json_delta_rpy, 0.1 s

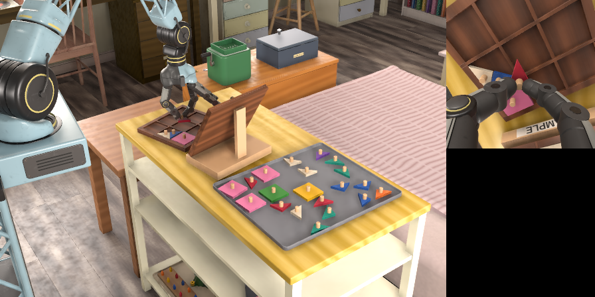R 561 317 86, 1 0 -100, 99 -13 1, 6, tips 0 -17 177, 30 126 156, 0 12 180, -30 126 156. Base. Camera -34 -1352 983, 35 79 -51, 90 -43 -4

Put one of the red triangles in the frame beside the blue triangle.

{"arm": {"position": {"x": -7.9, "y": 2.1, "z": -3.9}, "grip": 0.00}}
